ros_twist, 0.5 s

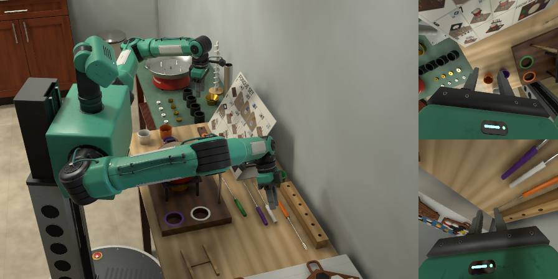R 670 -72 128, 25 -44 -87, 36 87 -34, 26. L 382 475 252, 0 0 -100, -26 -97 1, 44. Base. Camera 478 -1348 1309, -2 81 -58, 100 4 2

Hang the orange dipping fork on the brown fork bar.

right_twist: {linear: {x: 0.087, y: 0.114, z: -0.099}, angular: {x: 0.12, y: -0.54, z: -1.12}}
right_gripper: {position: 0.026}
left_twist: {linear: {x: 0.000, y: 0.000, z: 0.000}, angular: {x: 0.00, y: 0.00, z: 0.00}}
left_gripper: {position: 0.044}
cmd_vel: {linear: {x: 0.000, y: 0.000}, angular: {z: 0.000}}
